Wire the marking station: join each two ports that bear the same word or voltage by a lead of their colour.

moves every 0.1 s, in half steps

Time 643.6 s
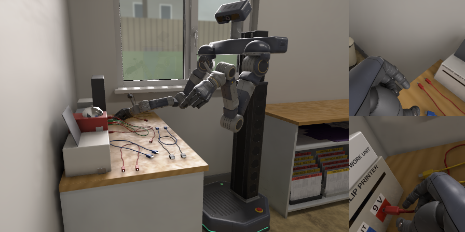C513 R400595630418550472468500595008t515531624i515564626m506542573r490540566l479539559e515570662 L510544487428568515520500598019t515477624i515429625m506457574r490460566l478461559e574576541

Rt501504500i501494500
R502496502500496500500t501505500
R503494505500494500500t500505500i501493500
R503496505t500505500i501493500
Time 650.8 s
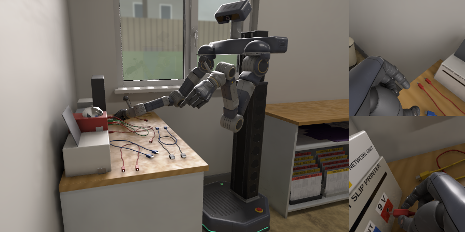C513 R398595628415552492486493599000t513536624i516557625m507544564r490541557l479540552e506565653 L510544487428568515520500598019t515477624i515429625m506457574r490460566l478461559e574576541

R506488499494514483500
R504488499494516481500r500501499l500501499
R504488501494516481500
R502488500496514485500
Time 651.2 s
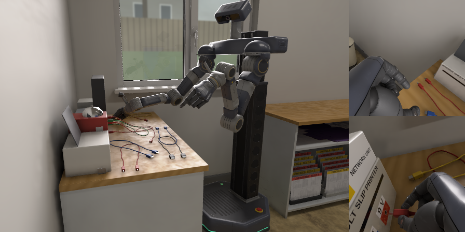C513 R399594628422563499497498600001t513536624i516557625m507545563r490542556l478542551e501562649 L510544487428568515520500598019t515477624i515429625m506457574r490460566l478461559e574576541

R502492500498510488500
R502494498497506492500
R502494500499504494500
hold
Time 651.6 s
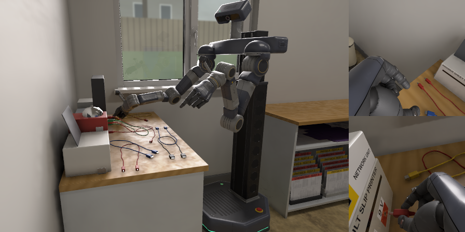C513 R399593628427568502502500600001t513536624i516557625m507545563r490542556l478542551e498559646 L510544487428568515520500598019t515477624i515429625m506457574r490460566l478461559e574576541

hold
R500498502497496506500
R500500502497492510500
R501500504499490510500
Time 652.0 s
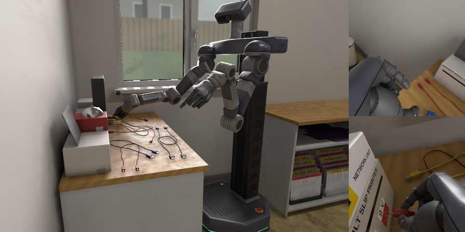C513 R399593628425566499500501600001t513536624i516557625m507545563r490542556l478542551e500560648 L510544487428568515520500598019t515477624i515429625m506457574r490460566l478461559e574576541

R501500504499490508500
R500498500499492506500
R496498497
R494500499
